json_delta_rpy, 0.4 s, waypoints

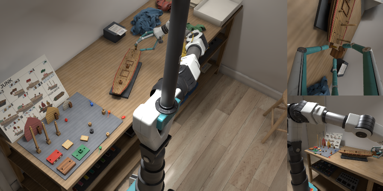R 572 -649 96, 60 48 -64, 72 2 70, 57, tips 0 -33 198, 33 17 199, -31 16 199. Base. Camera -383 713 1524, 36 -55 -76, -81 -59 5

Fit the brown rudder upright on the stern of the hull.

{"arm": {"position": {"x": 0.4, "y": -2.4, "z": 0.0}, "rotation": {"roll": -7.2, "pitch": -2.1, "yaw": -0.6}, "grip": 0.24, "thumb": {"thumb_x": 0.0, "thumb_y": 0.2, "thumb_z": 0.0}, "index": {"index_x": -5.6, "index_y": -1.3, "index_z": -0.7}, "middle": {"middle_x": 5.7, "middle_y": -1.0, "middle_z": -0.8}}}
